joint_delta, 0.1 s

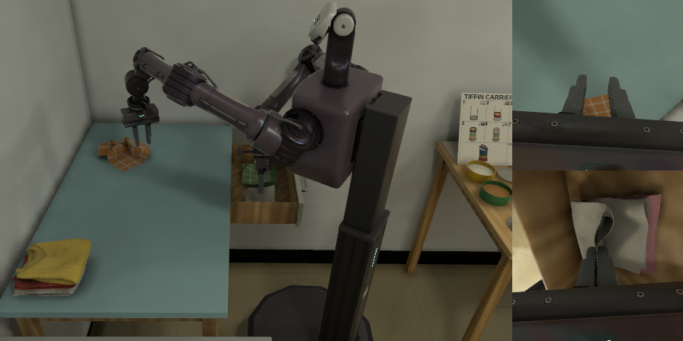R joints 85 43 -126 110 -38 11 -60, 313 -80 800, -29 44 -85, 46 -72 -52, 2. L joints 117 19 -128 64 -76 35 99, 614 203 1053, 0 0 -100, 53 85 0, 27. Torso joints 748. Base. Camera -362 1160 1868, 40 -72 -57, -86 -52 4

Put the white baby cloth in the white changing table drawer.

R454513508430520573435498 L500500500500500500500501 B500500500
